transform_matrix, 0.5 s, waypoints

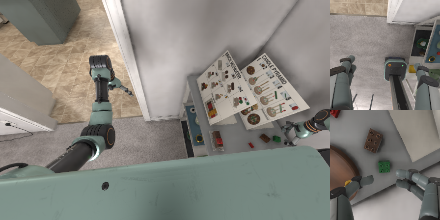R 253 -737 59, -2 -1 -100, 87 -49 -1, 43, tips 0 -31 129, 12 29 130, -12 29 131. L 577 226 166, 0 0 -100, 0 -100 0, 126, tips 0 75 145, 12 -74 147, -12 -74 147. Base. Camera 117 -8 750, 49 -5 -87, -10 -99 0
right matrix: 0.488 0.873 -0.020 0.253 0.873 -0.488 -0.008 -0.737 -0.017 -0.013 -1.000 0.059; gripper: 0.043; thumb: 0.000 -0.031 0.129; index: 0.012 0.029 0.130; middle: -0.012 0.029 0.131
left matrix: 1.000 0.001 -0.001 0.577 0.001 -1.000 0.000 0.226 -0.001 0.000 -1.000 0.166; gripper: 0.126; thumb: 0.000 0.075 0.145; index: 0.012 -0.074 0.147; middle: -0.012 -0.074 0.147
base: 0.000 0.000 0.000

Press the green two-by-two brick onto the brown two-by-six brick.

right matrix: 0.486 0.874 -0.011 0.257 0.874 -0.486 -0.007 -0.737 -0.011 -0.006 -1.000 0.053; index: 0.012 0.030 0.131; middle: -0.012 0.030 0.131
left matrix: 1.000 0.001 -0.001 0.577 0.001 -1.000 -0.001 0.227 -0.001 0.001 -1.000 0.165
base: -0.001 0.000 0.000
